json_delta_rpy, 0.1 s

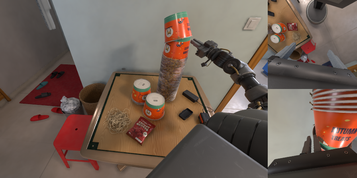R 474 -823 463, 98 -14 16, 18 96 -22, 9. L 385 -28 693, 0 0 -100, 0 100 0, 110. Camera 115 -53 744, 58 -47 -66, -63 -78 0

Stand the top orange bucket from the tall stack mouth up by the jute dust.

{"right": {"position": {"x": -0.3, "y": 0.4, "z": 0.9}, "rotation": {"roll": -1.5, "pitch": 0.6, "yaw": -1.2}, "grip": 0.09}}
